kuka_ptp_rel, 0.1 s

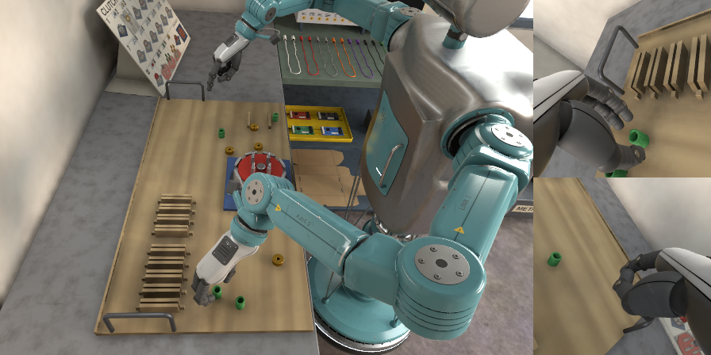R joints 94 65 -83 110 76 -58 23, 537 -270 969, 0 1 -100, 90 43 0, 0, tips 33 78 95, 29 110 122, 5 40 64. L joints 103 57 -106 110 50 -84 105, 537 341 902, 0 -1 -100, -70 -71 0, 32, tips 15 -23 125, 24 -70 125, 6 -70 125. Torso joints 263. Base. Camera 508 676 1552, -8 -69 -72, -100 4 8

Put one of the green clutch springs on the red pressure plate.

L: PTP_REL {A1 -0.45, A2 -0.12, A3 -0.10, A4 -0.17, A5 -0.38, A6 0.28, A7 0.26}
L: GRIP(31.6)
